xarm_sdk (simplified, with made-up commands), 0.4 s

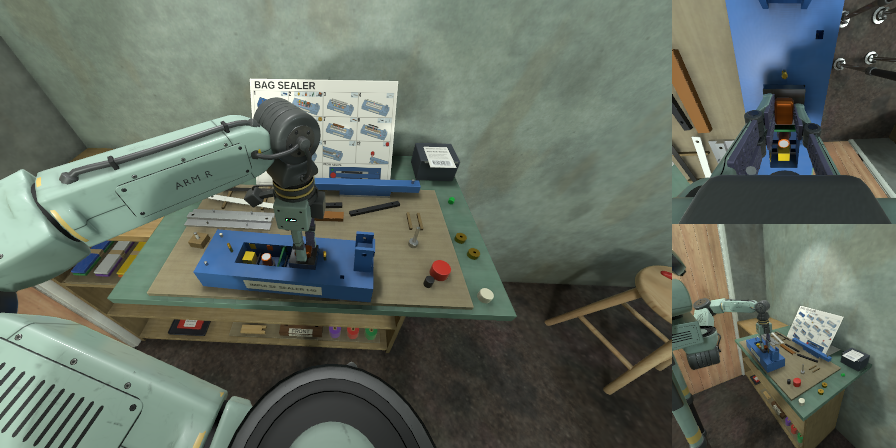R 565 52 107, 0 0 -100, -99 14 0, 23. Base. Camera 236 -3 519, 69 -2 -73, -4 -100 0
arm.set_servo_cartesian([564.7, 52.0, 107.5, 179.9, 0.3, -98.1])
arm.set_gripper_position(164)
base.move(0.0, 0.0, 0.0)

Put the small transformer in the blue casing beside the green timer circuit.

arm.set_servo_cartesian([564.1, 52.3, 99.2, 179.9, 0.3, -98.0])
arm.set_gripper_position(110)
base.move(-0.2, 0.1, 0.0)
